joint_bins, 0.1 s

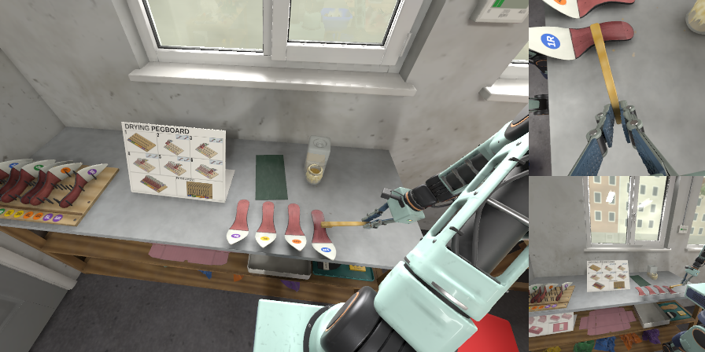R joints 43 48 6 106 26 37 21, 427 -198 57, 10 35 -93, 98 10 15, 13. Torso joints 409. Base. Head 6 49. Camera -4 144 762, 66 7 -75, 10 -99 0

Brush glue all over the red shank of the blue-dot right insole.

119 133 125 116 120 140 145 17 129 128 128 128 128 128
